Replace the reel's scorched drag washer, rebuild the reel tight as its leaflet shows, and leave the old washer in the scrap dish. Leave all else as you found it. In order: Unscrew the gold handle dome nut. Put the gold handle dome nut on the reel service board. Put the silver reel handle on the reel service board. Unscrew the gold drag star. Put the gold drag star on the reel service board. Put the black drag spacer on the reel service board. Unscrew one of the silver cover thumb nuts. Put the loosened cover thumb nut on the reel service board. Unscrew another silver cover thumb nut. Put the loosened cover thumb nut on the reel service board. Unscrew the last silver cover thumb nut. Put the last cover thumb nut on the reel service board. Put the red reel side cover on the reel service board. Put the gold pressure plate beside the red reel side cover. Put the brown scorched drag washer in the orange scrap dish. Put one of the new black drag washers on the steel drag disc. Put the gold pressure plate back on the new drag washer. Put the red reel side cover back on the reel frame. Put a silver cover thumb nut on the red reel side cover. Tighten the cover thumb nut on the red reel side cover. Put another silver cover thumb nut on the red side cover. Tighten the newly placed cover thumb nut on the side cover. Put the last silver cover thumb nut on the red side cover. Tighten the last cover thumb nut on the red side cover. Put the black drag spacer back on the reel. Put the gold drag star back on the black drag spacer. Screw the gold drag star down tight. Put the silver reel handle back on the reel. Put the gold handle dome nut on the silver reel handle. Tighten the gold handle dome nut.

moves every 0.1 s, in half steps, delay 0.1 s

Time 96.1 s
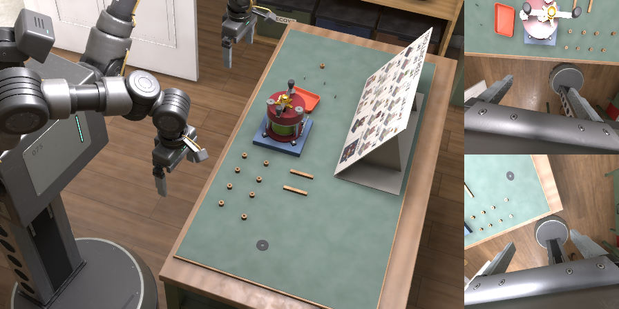C549 R471787475500600500451500413110e402707454 L507783582500600500451500413110e449710611

hold
R500496500 L500496500
R500488500e500488500 L500488500e500488500
R500474500e500474500 L498474499e500474500
R498460499e500460500 L498460499e500460500
R498450499e497454501 L498450499e499454497
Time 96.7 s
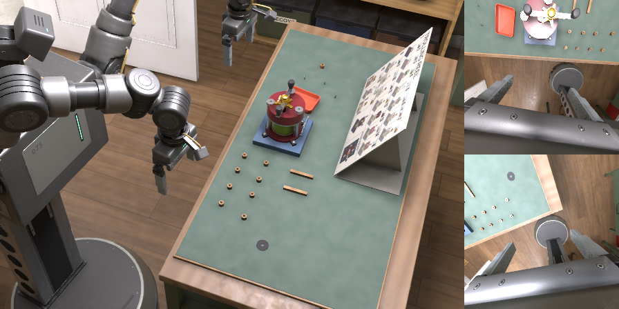C549 R471783475500600500451500413110e402703454 L507779582500600500451500413110e449706611

R498444499e497452501 L500444500e497450495
R500450500e499454502 L500448500e499452497
R500452500e500454500 L500452500e499454497
R500456500e500454500 L500456500e500454500
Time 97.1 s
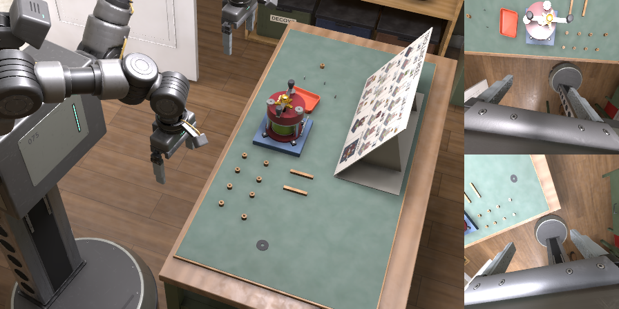C549 R471774475500600500451500413110e402695454 L507770582500600500451500413110e449698611

R500456500e500454500 L500456500e500456500
R498456499e500456500 L498456499e502456501
R498454499e500456500 L498454499e500456500
R500456500e500456500 L500456500e500456500
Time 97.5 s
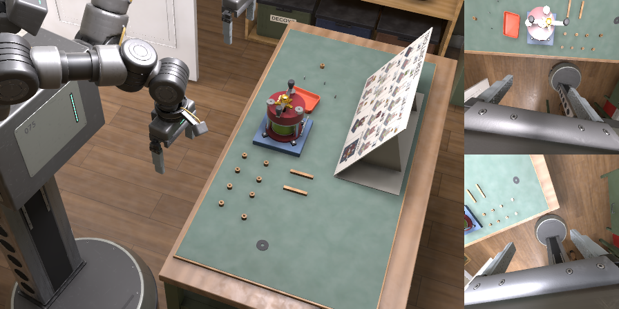C549 R471764475500600500451500413110e402684454 L507760582500600500451500413110e449687611

R500456500e500456500 L500456500e500456500
R501458498e500456500 L500458500e502458501
R501456498e500456500 L500456500e500456500
R500458500e501456498 L500458500e500456500
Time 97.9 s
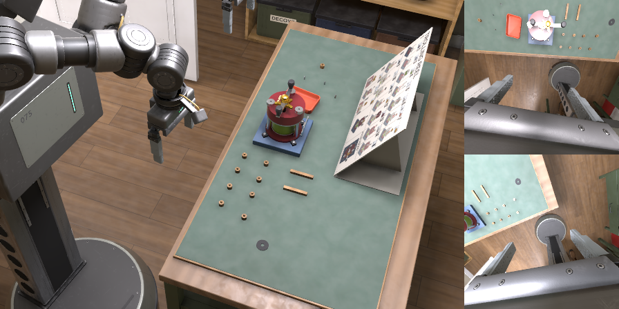C549 R471756475500600500451500413110e402677455 L507752582500600500451500413110e449680611

R498456499e501456498 L498456499e500456500
R498460499e503456499 L498460499e503458503
R500470500e505460497 L501470498e504464508
R500484500e505476497 L501484498e505478506
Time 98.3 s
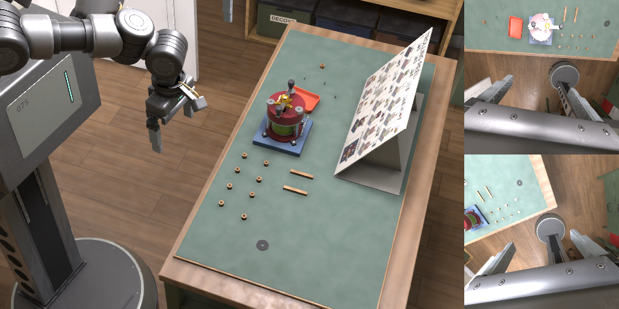C549 R471747474500600500451500413110e402669454 L507744582500600500451500413110e449671611

R500496500
hold
L500498500
hold
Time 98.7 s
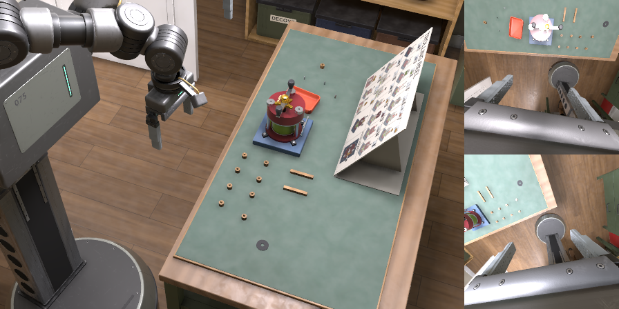C549 R471746475500600500451500413110e402666454 L507742582500600500451500413110e449669611

hold
B501500502
B505500513
B511500530
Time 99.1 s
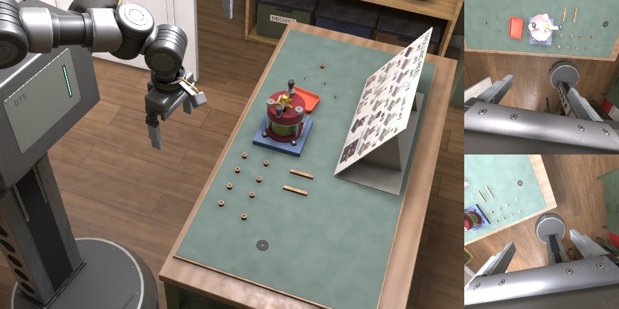C549 R471746475500600500451500413110e403666454 L507742582500600500451500413110e449669612

R504500501 L502500501 B516501544
L505502504 B517501547
B514501537
B508500519
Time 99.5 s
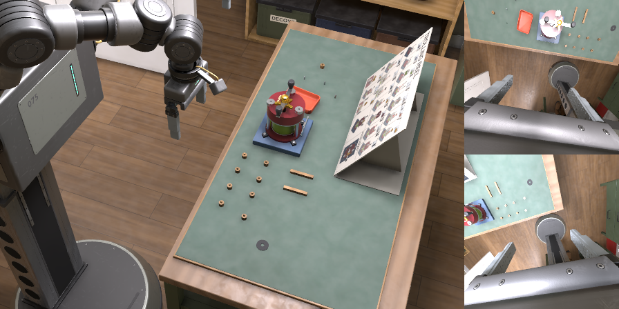C549 R482746485500600500462500407110e417666456 L504742596500600500462500407110e442669619

hold
L491494491
hold
hold
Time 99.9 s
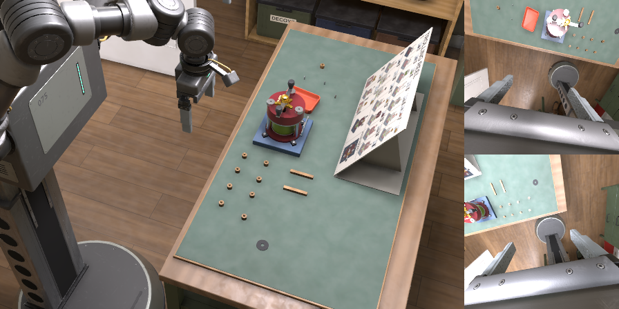C549 R484746487500600500464500407110e419666457 L503742598500600500464500407110e442669619

hold
hold
hold
hold
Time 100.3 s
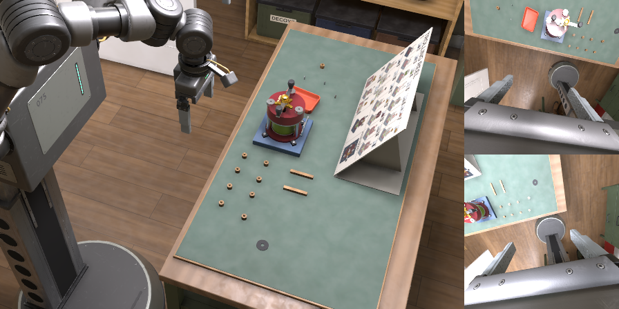C549 R484746487500600500464500407110e418666457 L504742598500600500464500407110e442669619

hold
hold
hold
hold
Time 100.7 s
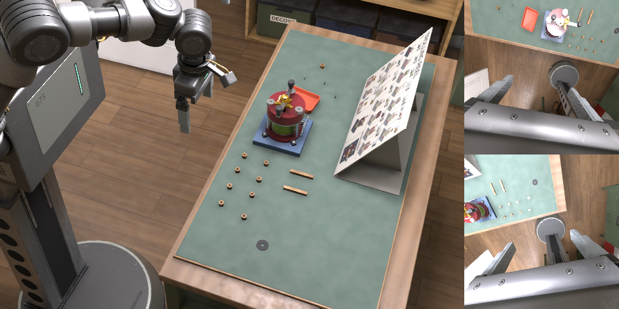C549 R483745487500600500464500407110e418666457 L503741598500600500464500407110e442669619

L500502504498502499500
L497502510
L495502515495504496500
L492502521494506495500
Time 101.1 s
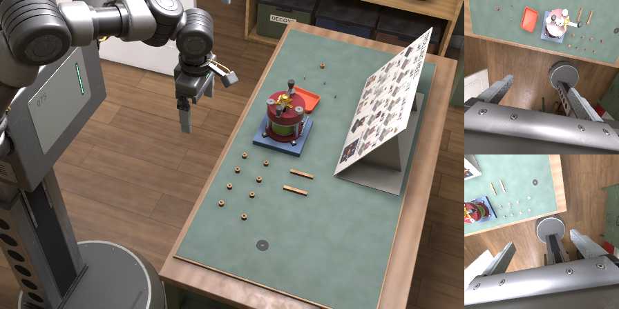C549 R484746487500600500464500407110e418666457 L503742599500600499463499407110e442669620

L491506527492510494500
L493510532492510494500
L492514534490512493500
L491518533488516492500
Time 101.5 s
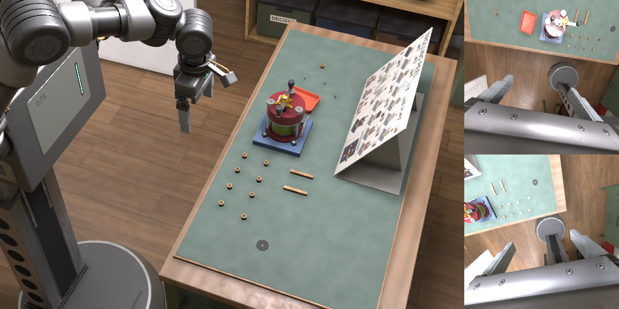C549 R484746487500600500464500407110e418666457 L502743604504600494458496409110e437673627

L489524532487518489500e467536551
L490530531486520489500
L491534529485524486500
L493540523485528486500
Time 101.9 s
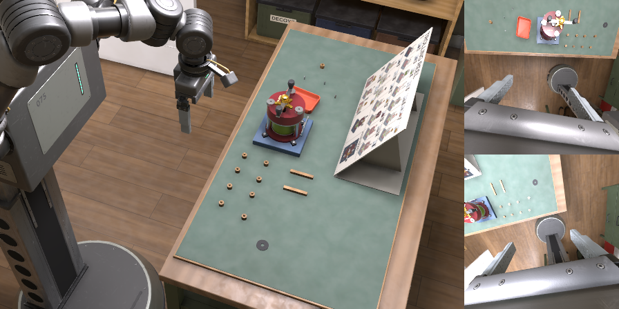C549 R484746487500600500464500407110e419666457 L500748611510598484447491416110e431680638

L495546515484530483500
L500552504482534482500
L504554491483538481500e492588554
L508556479484540477500e499592548
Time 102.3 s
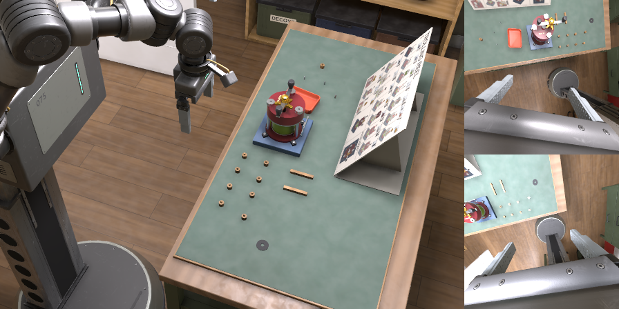C549 R484746487500600500464500407110e419666457 L499757614516594470429489430110e426695650

L512556466484542474500e506598543
L515554454484546474500e518598536
L517552442484548472500e529598527
L520548427487550472500e540594519
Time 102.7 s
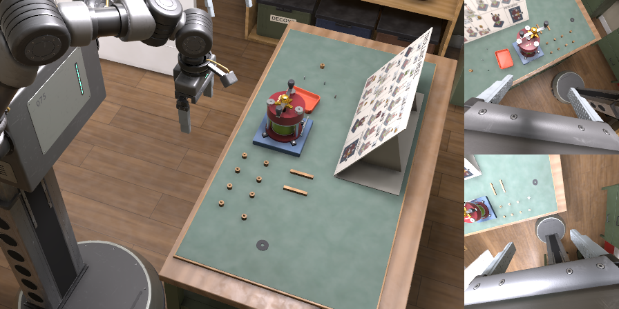C549 R484746487500600500464500407110e418666457 L501768608520586454411496455110e427714658

L520544417488552470500e551592509
L518538407488554470500e561582498
L515530401490556471500e569570491
L512524397492558470500e578560480
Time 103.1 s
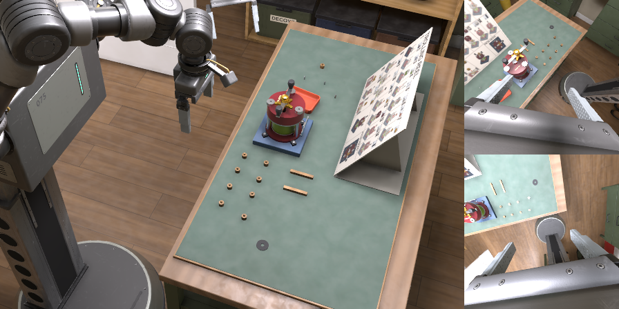C549 R484745487500600500464500407110e418666457 L505777592517578439401513489110e437732661

L511518394495558469500e585546472
L507512394498558468500e585532466
L501506396500560467500e584518459
Re503498499 L496502403505558467500e584502454
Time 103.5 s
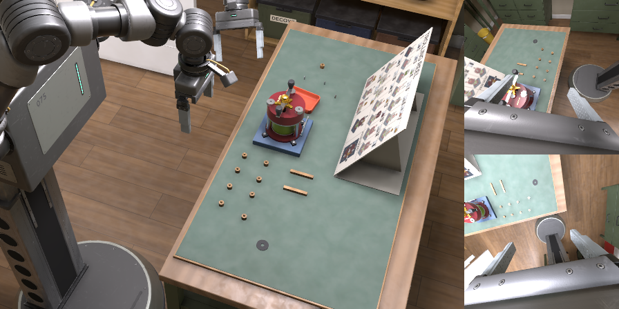C549 R484746487500600500464500407110e419665457 L508782569505573432412536532110e457743653

L493498412509556469500e580484450
L491500427512554470500e573470446
L490502442517554475500e571460445
L490504457519550478500e561448443
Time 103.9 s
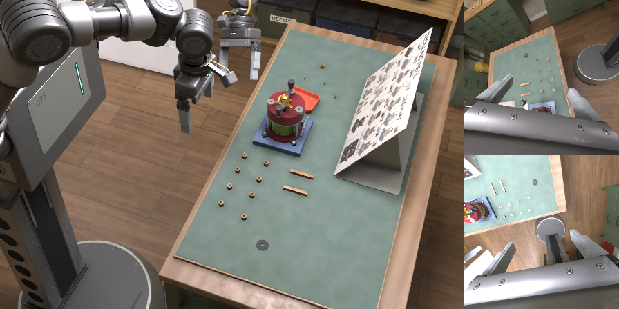C549 R484746487500600500464500407110e419666457 L507782554496576435437548561110e469740646

L492502471523546480500e552438443
L494500486525540481500e540436450
L496498498527538482500e531430450
L500496509528534484500e523428453
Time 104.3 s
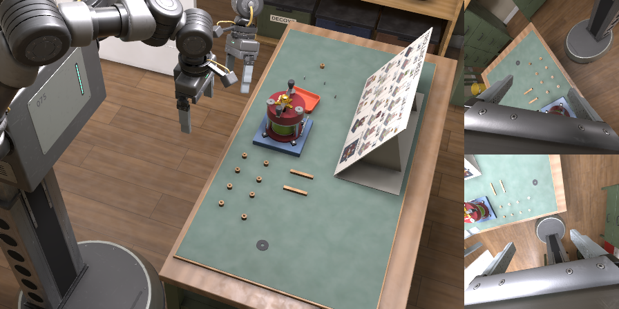C549 R484746487500600500464500407110e418666457 L505782547489586450468544584110e480729635

L505492518528530484500e514426453
L507486523527526486500e507430459
L508482529527522486500e499428462
L511480532526518488500e494432466
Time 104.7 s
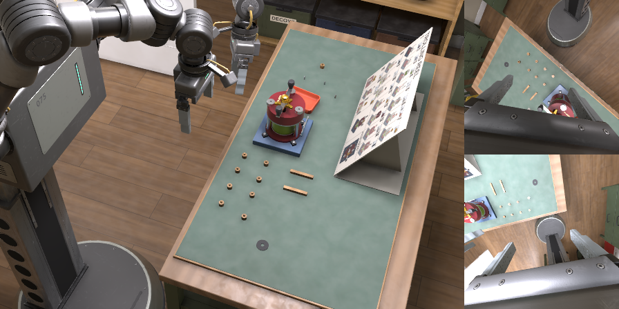C549 R484746487500600500464500407110e419666457 L506781551490595472494528596110e483711624

L512478535526516488500e489434468
L510478534523514489500e487444472
L509478531520512492500e484450477
L508478530517508493500e485458481
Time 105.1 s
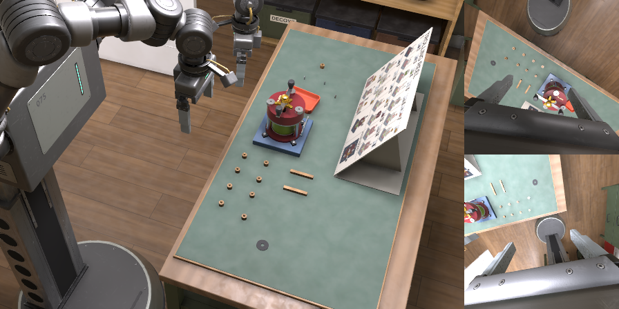C549 R484746487500600500464500407110e419666457 L508777557495599487505513599110e481702620

L507480528514506494500e485462484
L505484522512504494500e488470488
L505486518508504497500e491478491
L504490511505502498500e495486493
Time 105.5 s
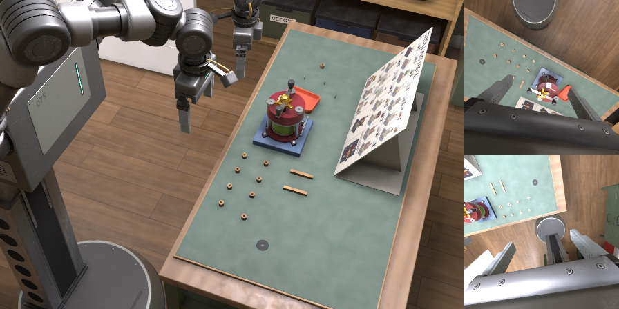C549 R484746487500600500464500407110e419666457 L510773563499600498510502599110e478693616

hold
hold
hold
R486500469500514500500 L518510504503534499484
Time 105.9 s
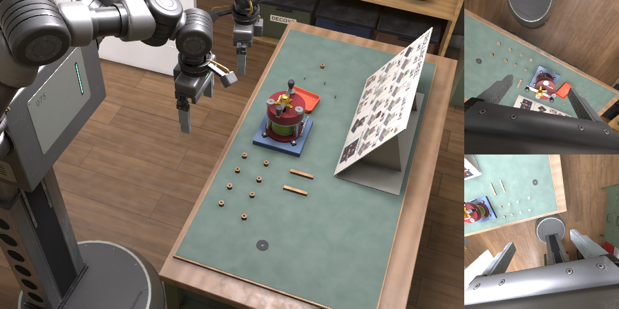C549 R484746487500600500464500407110e419666456 L510772564500600500511500599110e477692616

R471500435500528500500 L539522506503572499462
R460498403500540500500 L556532505502600501500e522510477
R455500387500546500500 L562536501500612500460e522508473
R451500381500550500500e466492390 L564538504500618500460e526514473
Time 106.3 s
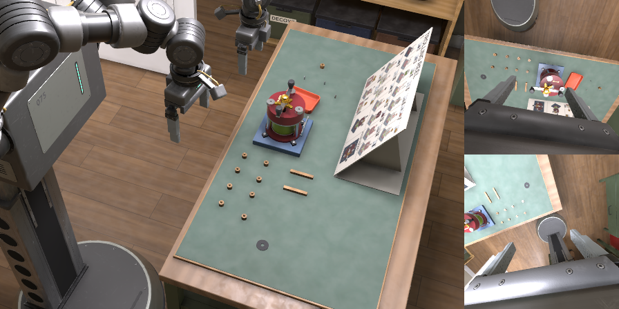C549 R479746477500600500450500414110e415663448 L516775565500600501549500587092e480693613

R450500383500550500500e476506375 L563540508500620500460e533528478
R449498384499550502500e475516372 L563544508500620500470e536540482
R450500383499550502500e468520382 L563548508498620499500e534540481
R452500383499550502500e464526390 L559552506498620499500e534542481
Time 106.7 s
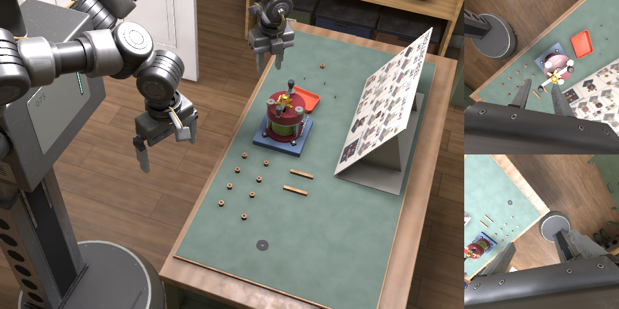C549 R469746453500600500423501436110e408663424 L529784566500600501597500524034e487698608

R450500383500550500500e460530394 L550552506500614500500e530540479
R448500382499550502500e450524409 L536550504501578498500e527540486
R447498384499550502500 L521542501501536498500e520538496
R448498382497552501500 L508526502
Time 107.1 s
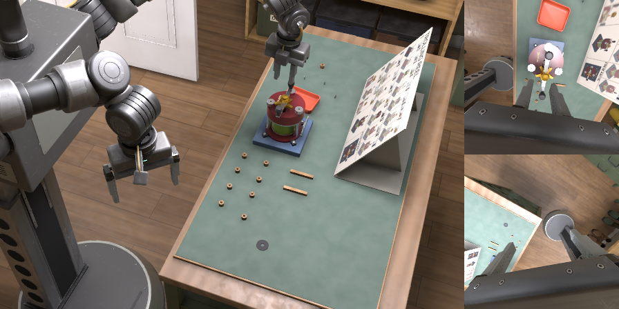C549 R458746427500600501405500470110e397669399 L540795568500600501587501451033e494708604

R449498384498550499500
R449498384500550500500 L499500502
R451498385500550500500
R457500395499546502500
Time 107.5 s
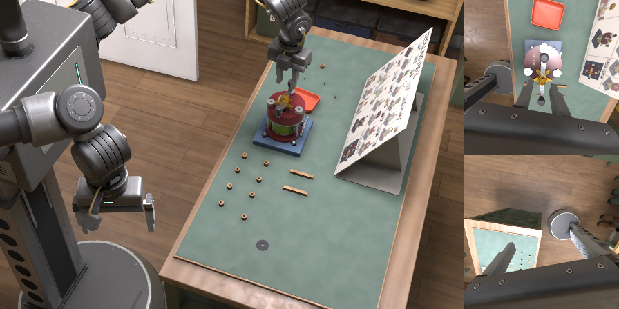C549 R449746407500600501400500500110e387672390 L541797568500600501586500450033e494710604

R464500414497536501500e462504486
R480498450497522501500e476496499
Re491494505
hold
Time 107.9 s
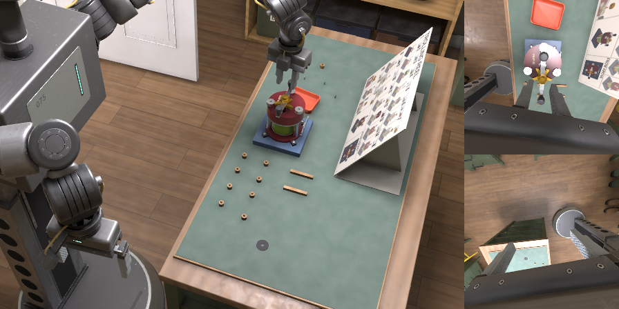C549 R442746389500600500404500526110e378674385 L541797568500600501587500450033e494710604

hold
hold
hold
hold
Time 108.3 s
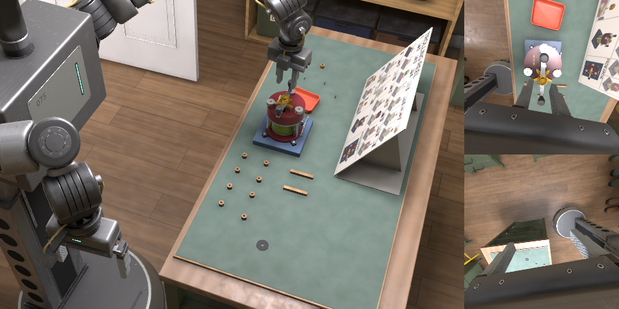C549 R442745389500600500404500526110e379674386 L541797568500600501587500450033e494710604

R501500498 L498498499
hold
hold
hold
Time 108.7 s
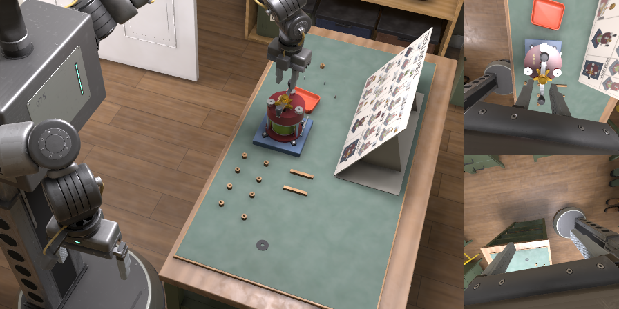C549 R442746389500600500403500526110e379674386 L540797568500600501587500450033e494709604

R498500499
hold
hold
hold
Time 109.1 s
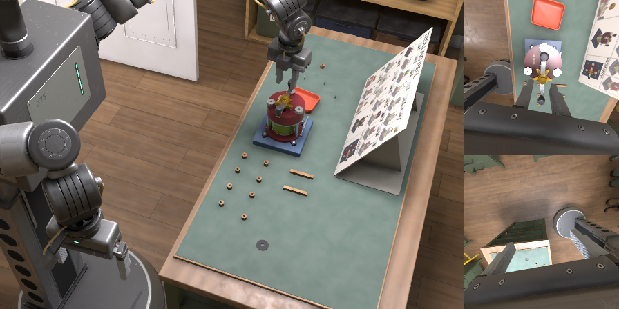C549 R442746389500600500403500526110e379674386 L540797568500600501587500450033e494709604

hold
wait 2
L499518493
L499538488
L499554488
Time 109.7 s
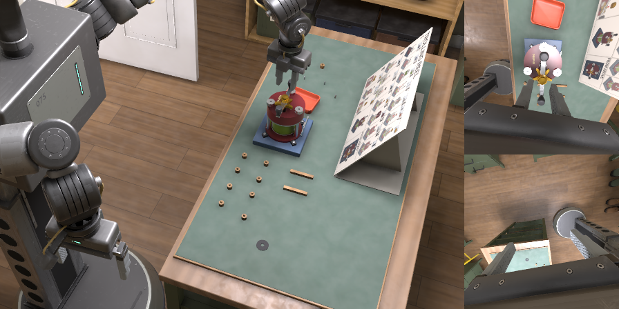C549 R442746389500600500403500526110e379674386 L540799567500600501587500450033e494710604

L501556494
L501544498e511538505
L500528500e507532508
L499512502
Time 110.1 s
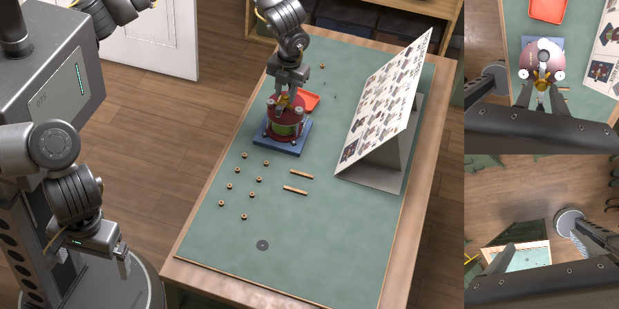C549 R442746389500600500403500526110e379674386 L541809566500600501587500450033e497716603

hold
hold
L500500500500500500480
hold
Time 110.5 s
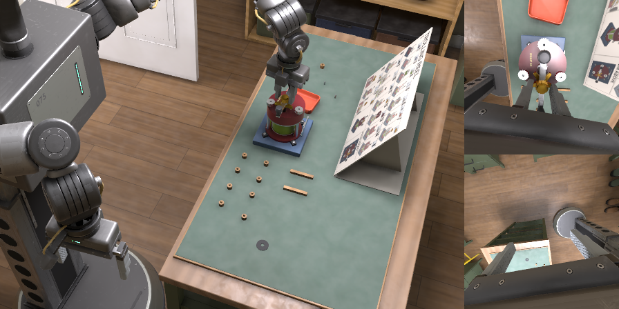C549 R442746389500600500403500526110e379674386 L540810566500600501587500450033e498719604

L500500500
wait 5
L499500502
hold
hold
L499500502500454500500
